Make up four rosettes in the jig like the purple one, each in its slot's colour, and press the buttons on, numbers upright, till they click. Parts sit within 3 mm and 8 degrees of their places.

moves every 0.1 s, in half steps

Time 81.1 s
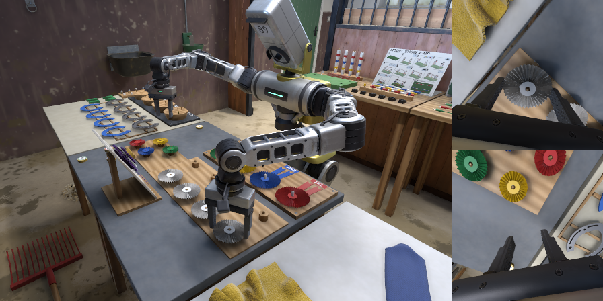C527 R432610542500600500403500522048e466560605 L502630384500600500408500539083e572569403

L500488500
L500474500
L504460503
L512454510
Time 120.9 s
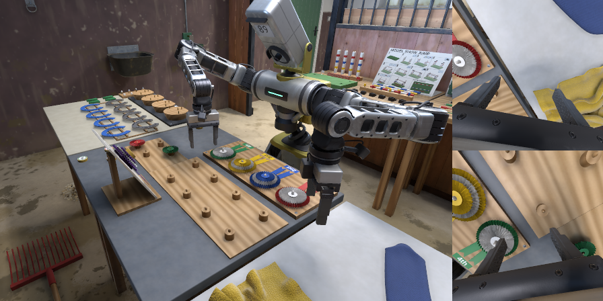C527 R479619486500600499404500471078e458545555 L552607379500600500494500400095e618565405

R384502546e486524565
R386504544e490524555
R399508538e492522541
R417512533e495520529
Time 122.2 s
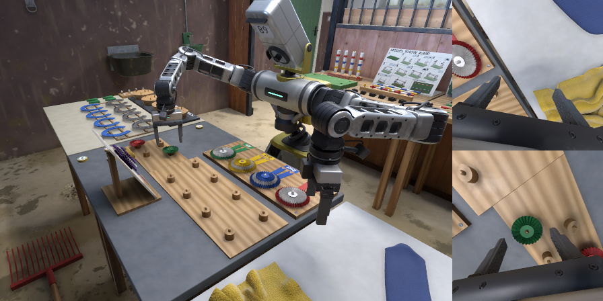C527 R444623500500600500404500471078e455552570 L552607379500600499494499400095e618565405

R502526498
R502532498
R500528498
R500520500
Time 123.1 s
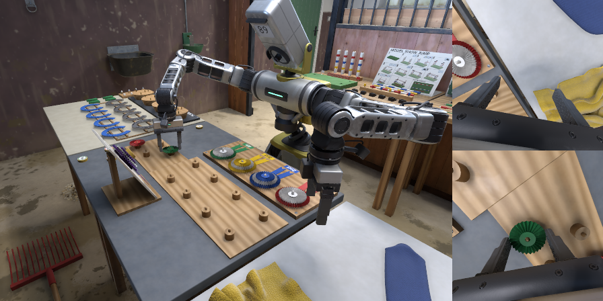C527 R444630500500600500404500471064e454555569 L552607379500600499494499400095e618565405

R500488500
R502474500
R506458499
R519450497
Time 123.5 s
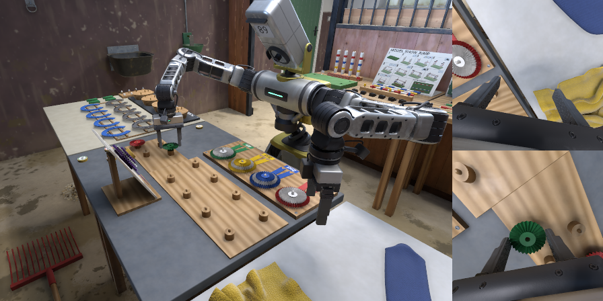C527 R445625500500600499404500471064e455553569 L552607379500600500494500400095e618565405

R552460495
R585476493
R609490494e510468488
R623496492e511468476
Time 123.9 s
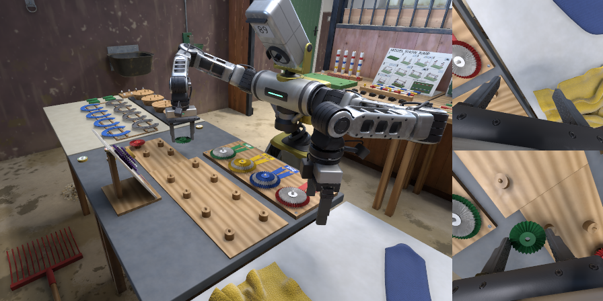C527 R461619498500600500404500471064e457548569 L552607379500600500494499400095e618565405

R628500491e511470463
R626504491e511476451
R616508491e512478445
R597512494
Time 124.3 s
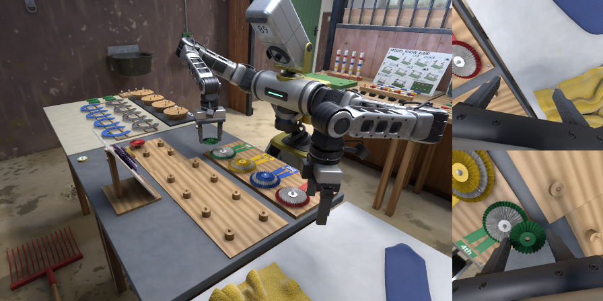C527 R485620497499600500404499471064e459542559 L552607379500600500494499400095e618565405

R566516496
R535518496
R514510499
R504504499
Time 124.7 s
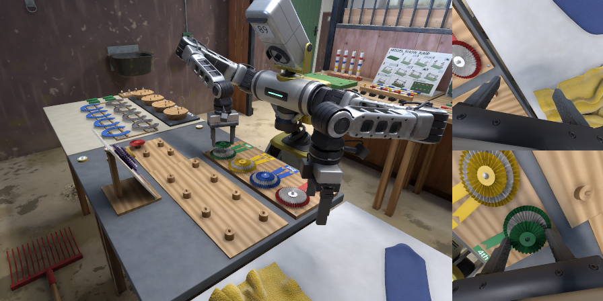C527 R497623496500600500404500471064e461541552 L552607379500600500494499400095e618565405

hold
hold
R498512502
R498524502
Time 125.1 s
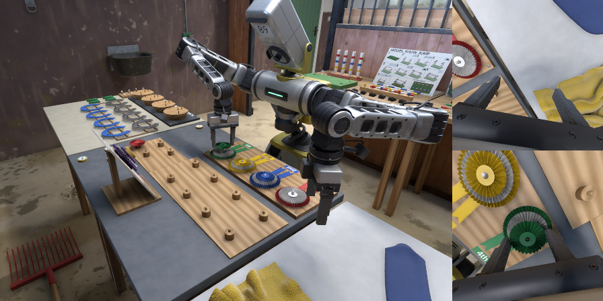C527 R497625496500600500404500471064e460542552 L552607379500600499494499400095e618565405

R500528502
R500526500
R500518500
R500510500500500500512
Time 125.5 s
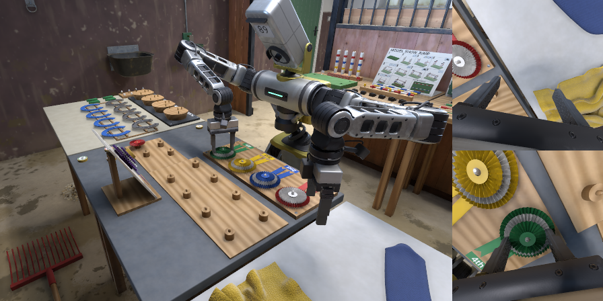C527 R497629496500600500404500471064e459544550 L552607379500600500494499400095e618565405

hold
hold
hold
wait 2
R500486500500500500503
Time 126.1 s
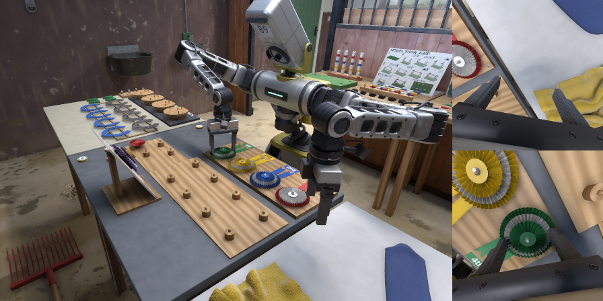C527 R497630496500600500404500471076e459544550 L552607379500600500494499400095e618565405

R498472502
R493460505
R484456511
R458464529500502500500e498492565
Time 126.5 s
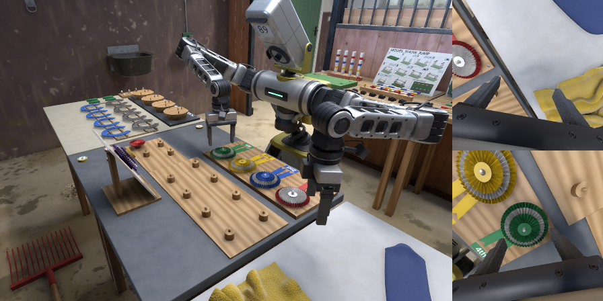C527 R494621498500600499404500471079e460542555 L552607379500600500494500400095e618565405

R430478548498502500500e492508596
R409490564496502499500e492528621
R399496575496504499500e501540628
R394498576498506500500
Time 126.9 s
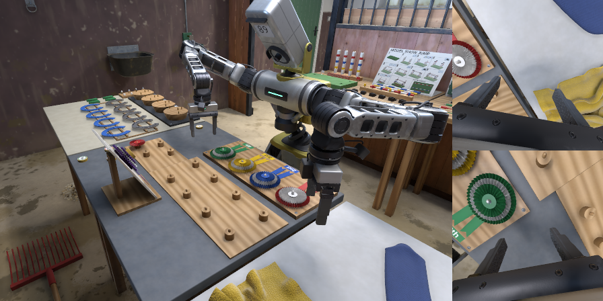C527 R477619510501600497404500473079e459547580 L552607379500600500494500400095e618565405

R392498576498504500500
R390498575498504500500
R392498576496504499500
R392498576496504501500
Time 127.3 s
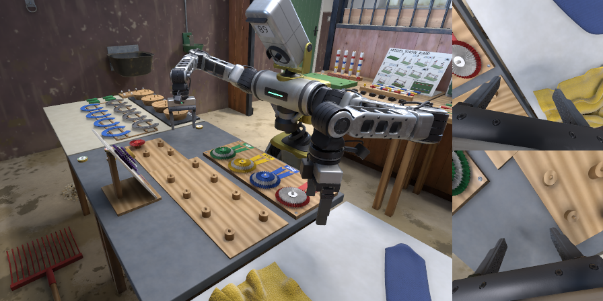C527 R452618528502600493403501476079e464558601 L552607379500600500494500400095e618565405

R390498577498504502500
R390498577498504500500
R390500575498506500500
R390498575498506502500
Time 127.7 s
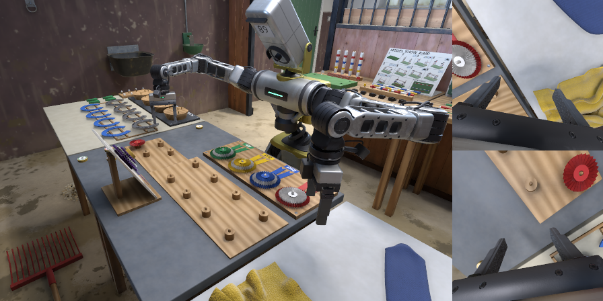C527 R429618545503600491402501480079e468566609 L552607379500600500494500400095e618565405

R391498573498504502500
R400498569498504502500
R414498557498504502500
R438496539
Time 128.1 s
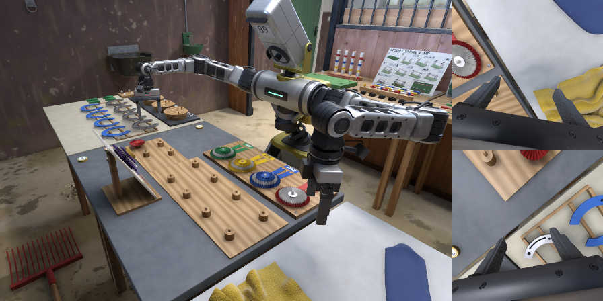C527 R411618558503599488402501482079e467566608 L552607379500600499494499400095e618565405

R461498523
R482498511
hold
R498500500
hold
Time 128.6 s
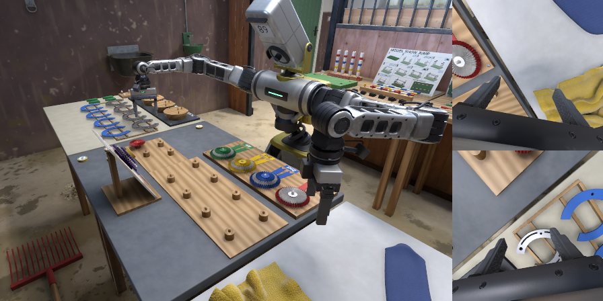C527 R406617561502599488402500483079e466566606 L552607379500600499494499400095e618565405

hold
hold
B499500505
B498500518
R500498498 B496500535
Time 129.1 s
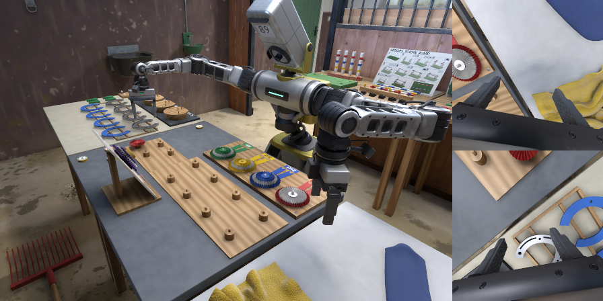C527 R405617556502599488402500479079e464566604 L558607379500600499498499400095e621565407

R501498496 L502500498 B494500550
L504500499 B493500560
R500500498 B493499563
B493499559
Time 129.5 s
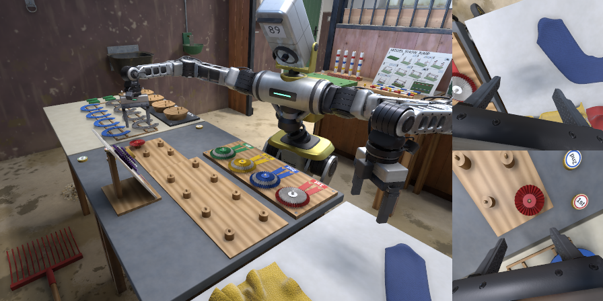C527 R405617528504599489407500462079e455566587 L587607381500600500516500401095e643565419

B494500548
R500500502 B496500532
L498500500 B499500513
R497502504 L494500501
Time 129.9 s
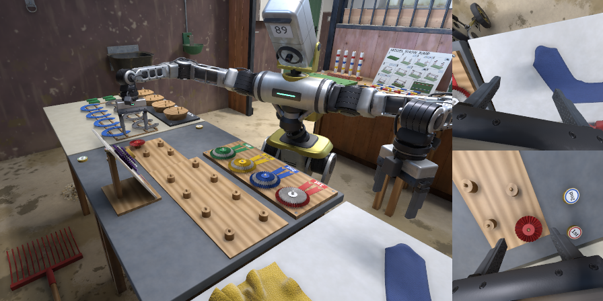C527 R406617516505599490411500455079e450566576 L599607384500600499523499403095e655565428

hold
hold
hold
hold
R500510498
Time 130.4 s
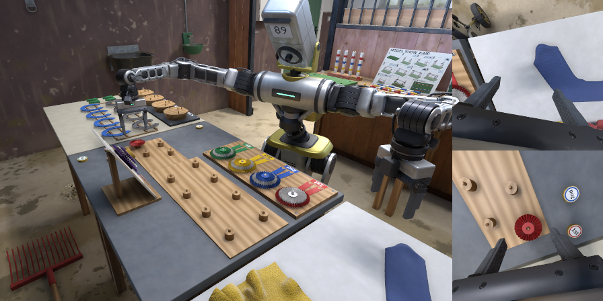C527 R406617516505599489411500455079e451566577 L598607383500600499523499403095e654565428

R500524498
R501542496
R501552496
R501546496500498500500
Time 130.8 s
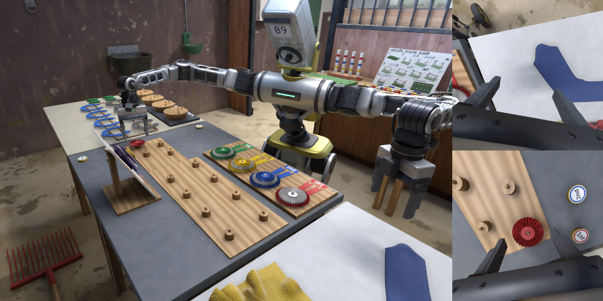C527 R406625515505599490411500455079e450567576 L598607383500600499523499403095e654565428

R500532498
R500516500
R500508500498500500483
hold
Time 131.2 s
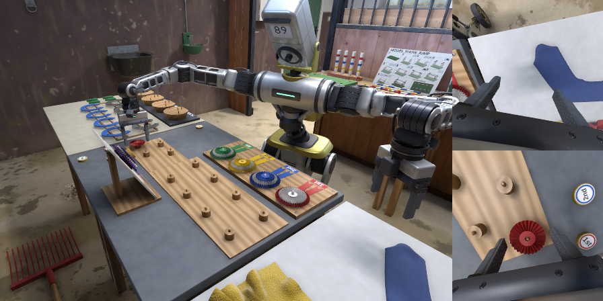C527 R406630515505599489411500454076e450568576 L598607383500600499523499403095e654565428

hold
hold
R500498500
R500488500
R500474500
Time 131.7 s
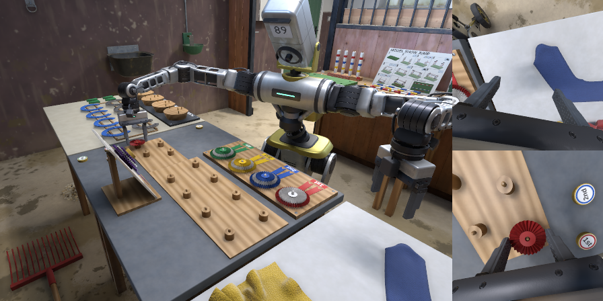C527 R406630515505599489411500454063e450568576 L598607383500600499523499403095e654565428

R505460497
R514454492
R539462477
R565474459
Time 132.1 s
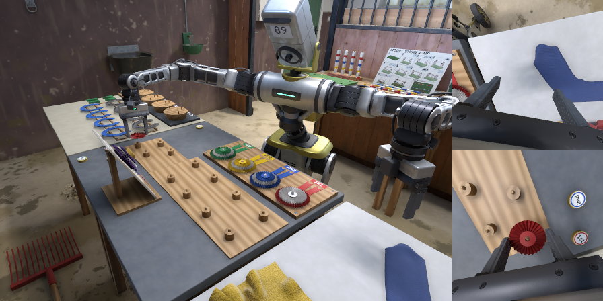C527 R410621513505599489411499455063e450567577 L598607383500600499523499403095e654565428

R588488445e499488494
R599496437e498484487
R606500434
R606500434
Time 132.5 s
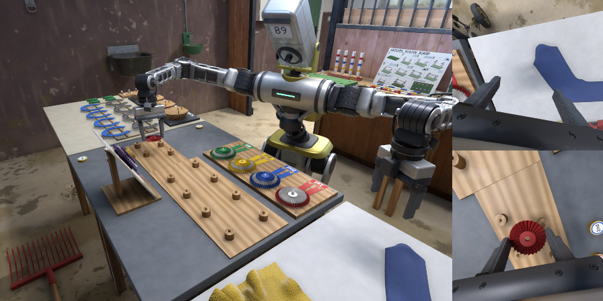C527 R430619500505599489411499455063e450564575 L598607383500600499523500403095e654565428

R606500434
R606500434
R606500434e494472434
R606500434e497466426
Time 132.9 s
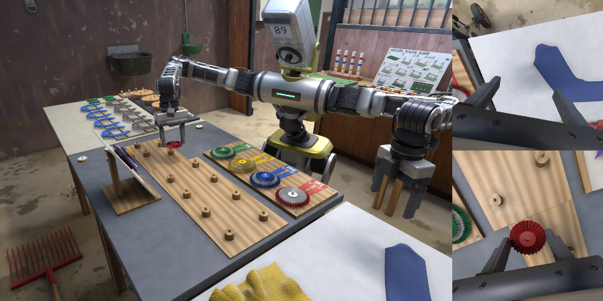C527 R450619487505599489411499454063e448560564 L598607383500600499523499403095e654565428

R606500434e503466419
R606500434
R606500434
R606500434
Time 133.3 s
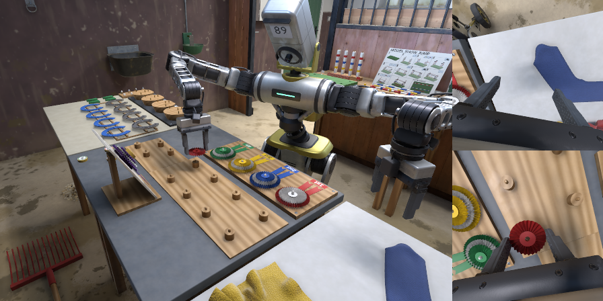C527 R476619471505599489411500454063e450553545 L598607383500600499523499403095e654565428

R604500434e531474398
R604498434
R606498434
R606500434
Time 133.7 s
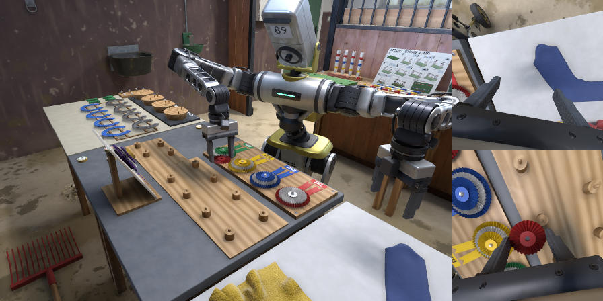C527 R499619457505599489411500455063e458549522 L598607383500600499523499403095e654565428

R606500434
R606500434e574494408
R606500434e581496415
R604500434500500500500
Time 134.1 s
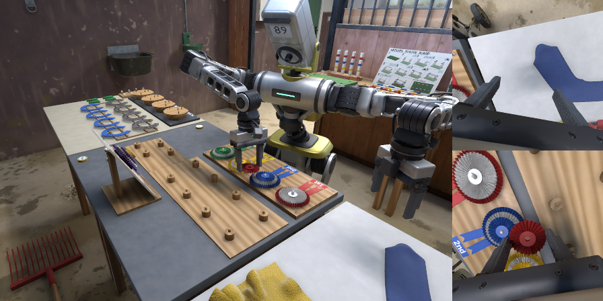C527 R519619444505599489411500455063e474548502 L598607383500600499523499403095e654565428

R604500434
R603502436
R592506444
R576510451
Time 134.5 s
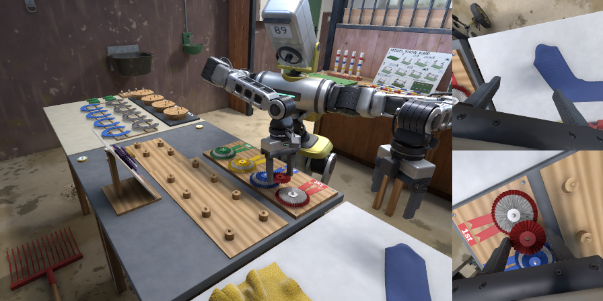C527 R544620429505599490411500455063e494552487 L598607383500600499523499403095e654565428

R551514467
R528516483
R507512493
R500504498
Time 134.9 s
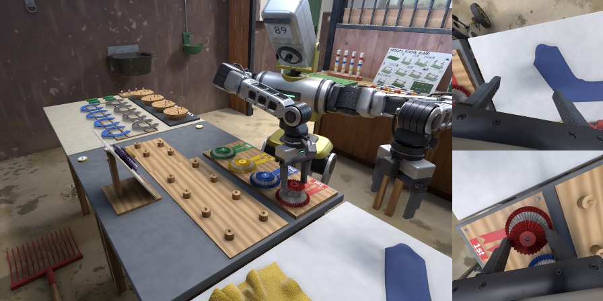C527 R551623424505599490411500455063e502555484 L598607383500600499523499403095e654565428

hold
hold
hold
R498508498
R498516498
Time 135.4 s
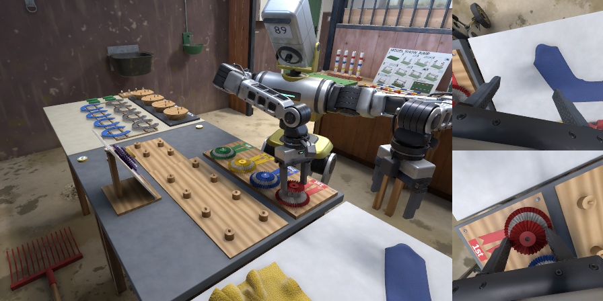C527 R551624424505599489411500455063e501555483 L598607383500600499523499403095e654565428

R498522500498500500500
R500522500
R500520500
R500518500
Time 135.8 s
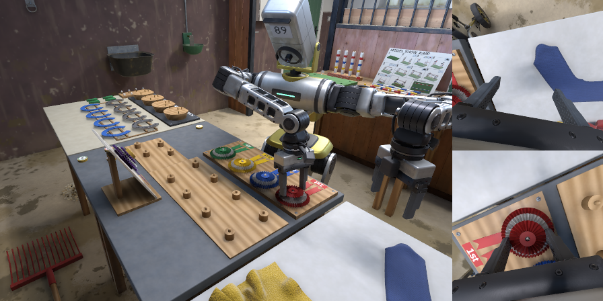C527 R551628424505599488411499455063e501557483 L598607383500600499523500403095e654565428

R500514500
R500508500500500500512
hold
hold
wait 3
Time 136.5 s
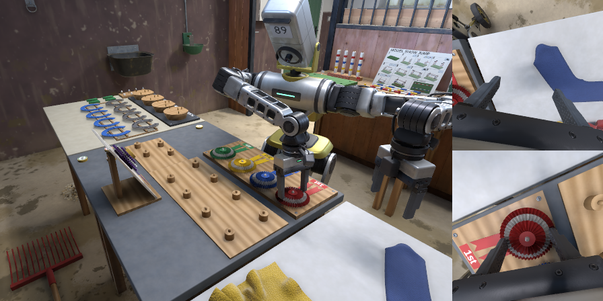C527 R551629424505599489411500455075e501558483 L598607383500600499523499403095e654565428

R500488500500500500496
R500476500
R496462501
R487458506
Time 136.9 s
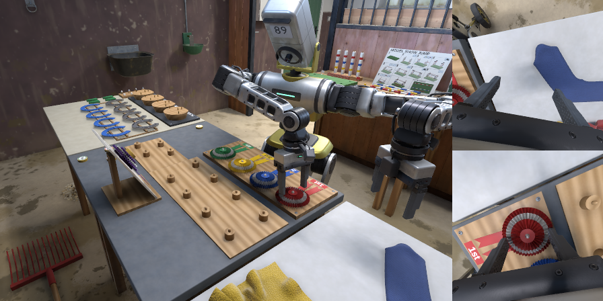C527 R551625424505599488411500455071e501556483 L598607383500600499523500403095e654565428

R464464518500502500500
R437476531498506498500
R411488542496508497500e414470549
R395498550494510497500
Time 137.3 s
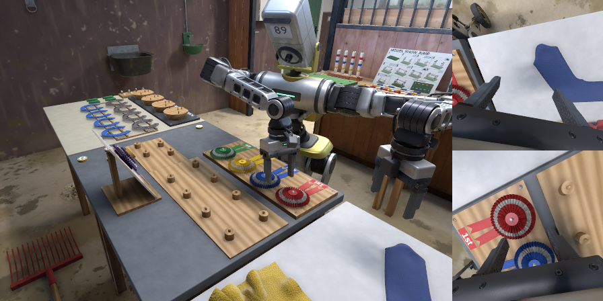C527 R538619430506599487409500458071e488550491 L598607383500600499523500403095e654565428

R390500555494512497500
R388500554496514497493
R389500553496512499500
R390500555494512499500
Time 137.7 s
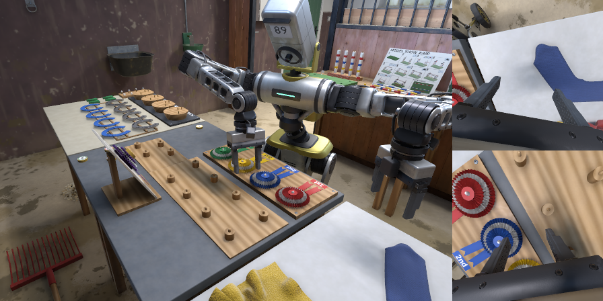C527 R514619442506598482406500467064e468548508 L598607383500600500523500403095e654565428

R390500555494512499500e433500595
R388500554496512499500e443504597
R389500553496512499500e449514600
R389500553494514497500e457520602
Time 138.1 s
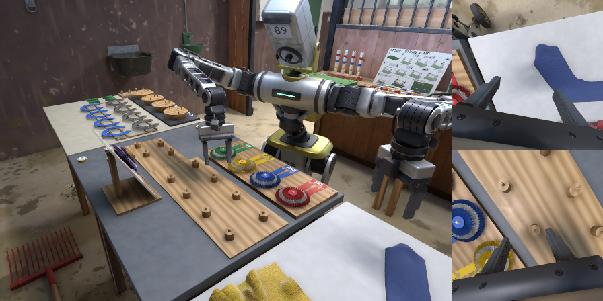C527 R493619452506597477403500474064e455549529 L598607383500600500523500403095e654565428

R388500554494514499500
R390500555494512499493
R388502554496512499500
R387500552496512499500
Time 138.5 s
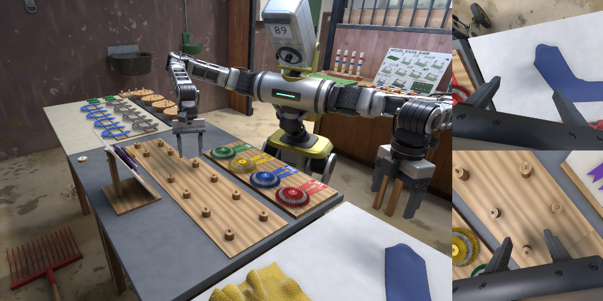C527 R466619466505596472401500485057e449556551 L598607383500600499523500403095e654565428

R389500553494512501500e497524583
R390500555494512501500
R388500554494512501500
R388502554494514499500
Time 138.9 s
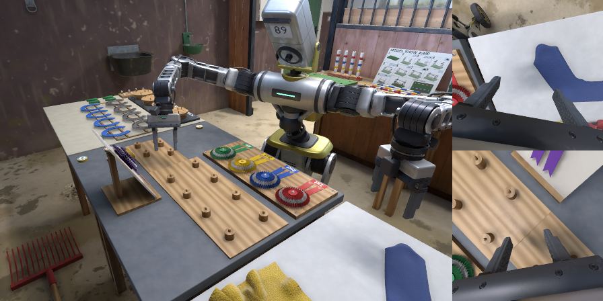C527 R442619478502594467400500493057e449562567 L598607383500600499523500403095e654565428

R389500553494514499500
R389498553496512501495
R389500553496512501500
R388500554494512501500e504504513
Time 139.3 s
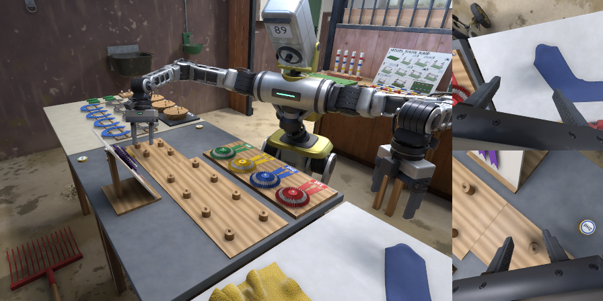C527 R421619488500593463400500502052e450567575 L598607383500600499523500403095e654565428

R388500554494514501500
R389498553493514503500
R389504553493512503500
R390506553496512501500
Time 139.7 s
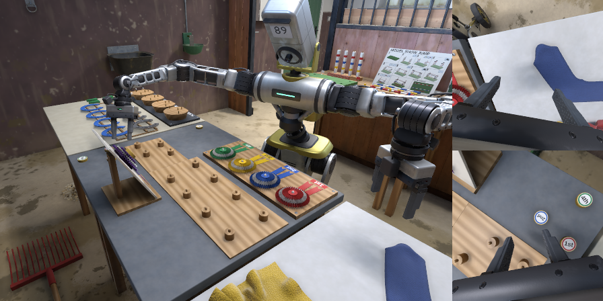C527 R394619501495591458401500512052e449567573 L598607383500600499523500403095e654565428

R404514547496510501500
R422522536498506502500
R451528523
R476526510
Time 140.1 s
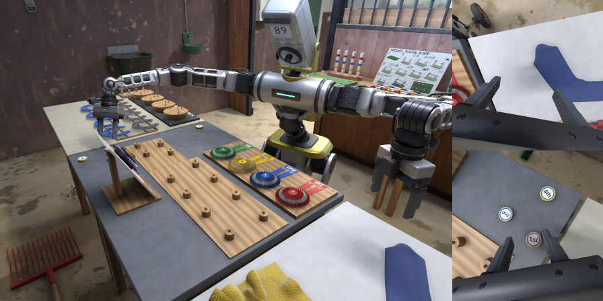C527 R377623509493590457401501517052e447570563 L598607383500600499523499403095e654565428

R491516504
hold
hold
R500506498
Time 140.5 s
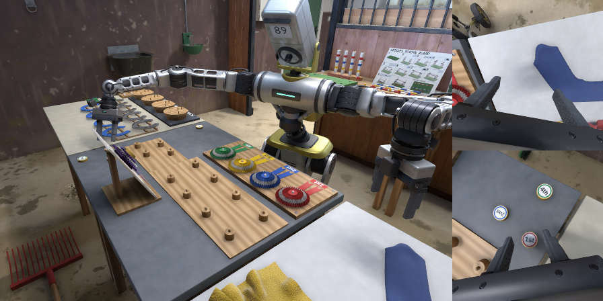C527 R376626510493590457401500517052e447571561 L598607383500600499523499403095e654565428

R500518500
R500532500
R500538500
R500534498
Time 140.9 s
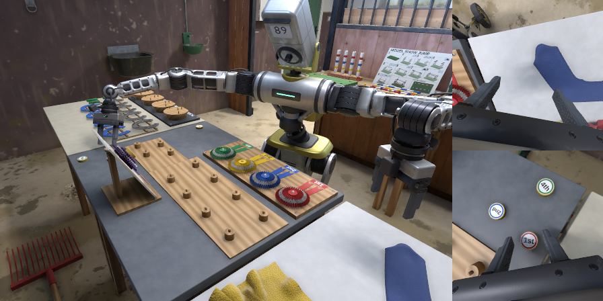C527 R376631510493590457401500517052e446573561 L598607383500600499523499403095e654565428

R500524500
R500514500
R500508500500500502460
R500504500500500502460
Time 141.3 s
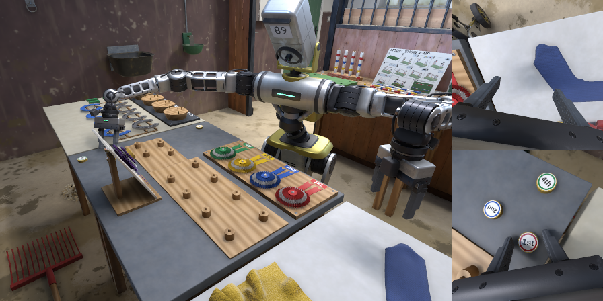C527 R376635510493590457401500517052e446575561 L598607383500600499523499403095e654565428

R500502502500500500460
hold
R500498500
R500488500
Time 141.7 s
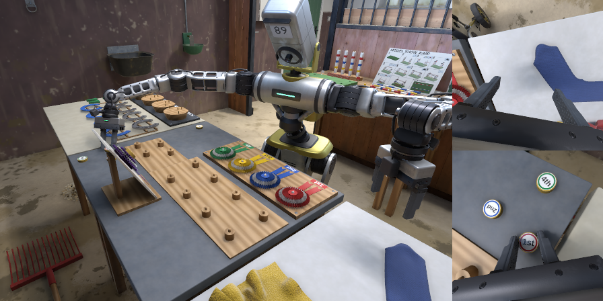C527 R376635510492590457401500517035e446575561 L598607383500600499523499403095e654565428

R502470498
R507444497
R518428493500502500500e503462525
R545436478
